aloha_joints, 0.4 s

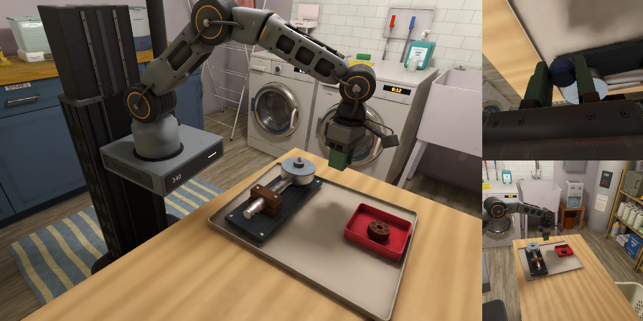R joints -10 39 74 0 66 -159, 602 96 121, 1 0 -100, -19 -98 0, 31. Torso joints 427. Base. Camera 709 -529 468, -46 73 -52, 84 54 2
[-0.177, 0.684, 1.300, -0.005, 1.144, -2.771, 0.33, 0.427, 0.000, 0.000, 0.000]

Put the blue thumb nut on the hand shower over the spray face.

[-0.184, 0.430, 1.698, -0.005, 1.006, -2.893, 0.28, 0.427, 0.000, 0.000, 0.000]
